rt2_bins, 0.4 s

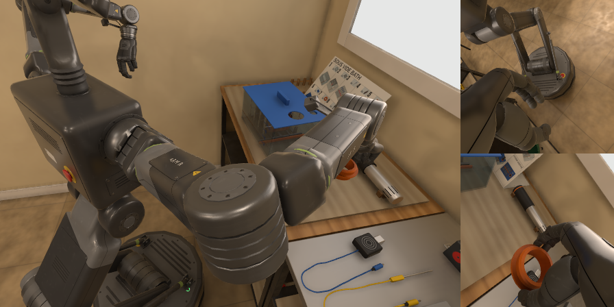R 349 -551 295, 0 0 -100, 98 -18 0, 67, tips 16 6 124, 23 88 125, 6 88 125, -10 43 56, -22 42 51. L 379 397 250, 19 10 -98, 85 49 21, 32, tips 14 -24 124, 23 -70 125, 6 -70 125, -10 -40 66, -22 -39 59. Base. Camera -186 -596 719, 60 45 -66, 62 -78 4

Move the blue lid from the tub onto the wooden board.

0 128 129 128 128 128 128 115 128 128 128 128 128 128 128 128 128 128 128 128 128 128 128 128 129 128 128 128 128 171 128 128 128 128 128 128 128 128 128 128 128 128 128 128 128 158 171 78
